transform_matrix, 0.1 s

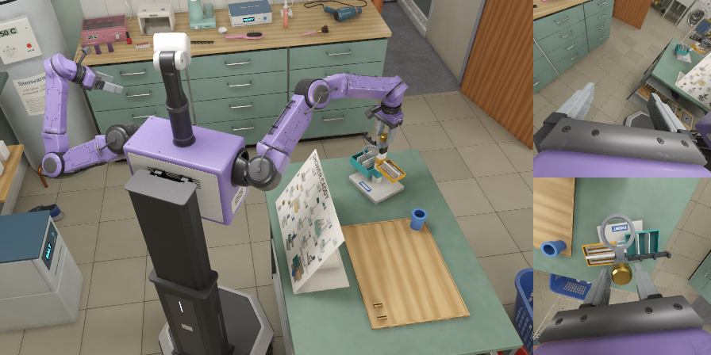R 546 -540 260, 0 0 -100, 56 83 0, 43. L 316 452 419, 61 -50 -62, -57 -82 10, 94. Base. Camera -881 -658 1419, 65 28 -70, 36 -93 -3
right matrix: -0.831 0.556 0.002 0.546 0.556 0.831 0.002 -0.540 0.000 0.003 -1.000 0.260; gripper: 0.043
left matrix: 0.554 -0.566 0.610 0.316 -0.287 -0.818 -0.498 0.452 0.781 0.100 -0.616 0.419; gripper: 0.094
base: 0.000 0.000 0.000

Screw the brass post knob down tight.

right matrix: -1.000 -0.021 0.001 0.546 -0.021 1.000 0.003 -0.540 -0.001 0.003 -1.000 0.260
left matrix: 0.554 -0.566 0.610 0.316 -0.287 -0.818 -0.498 0.452 0.781 0.101 -0.616 0.419
